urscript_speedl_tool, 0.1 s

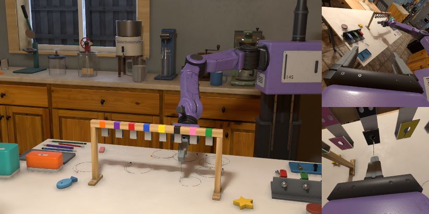R 73 468 1221, -18 59 -79, -97 0 23, 0. L 753 226 1411, -87 43 -24, -40 -32 86, 94. Camera 574, 0 24 97, 100 -1 0

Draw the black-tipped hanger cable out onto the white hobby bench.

speedl(in_tool([0.008, 0.023, -0.067, 0.00, -0.06, 0.00]), a=5) # right
rq_move(255) # right
speedl(in_tool([0.000, 0.000, 0.000, 0.00, 0.00, 0.00]), a=5) # left
rq_move(0) # left
